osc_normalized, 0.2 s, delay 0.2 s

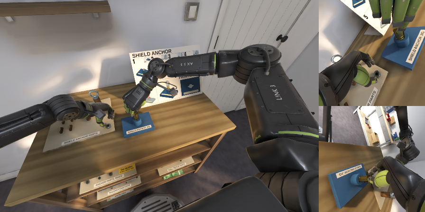R 463 -32 106, 25 25 -94, -58 81 7, 0, tips 16 40 124, 16 54 125, 7 44 67, -10 41 60, -22 40 55. L 508 95 47, -1 -1 -100, -84 54 0, 37, tips 15 -21 124, 24 -73 125, 6 -73 125, -10 -40 66, -21 -39 60. Base. Camera 100 -27 499, 66 -23 -71, -33 -94 0

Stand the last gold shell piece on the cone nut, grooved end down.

[0.000, 0.000, 0.000, 0.000, 0.000, 0.000, 1.00, 0.000, 0.000, 0.000, 0.000, 0.000, 0.000, 0.000, 0.000, 0.007, 0.000, 0.000, 0.000, 0.000, 0.000, 0.000, 0.002, -0.002, -0.003, 0.000, 0.000, 0.000, 0.21, 0.000, 0.000, 0.000, 0.000, 0.000, 0.000, 0.000, 0.000, 0.000, 0.000, 0.000, 0.000, 0.000, 0.000, 0.000, 0.000, 0.000, 0.000]
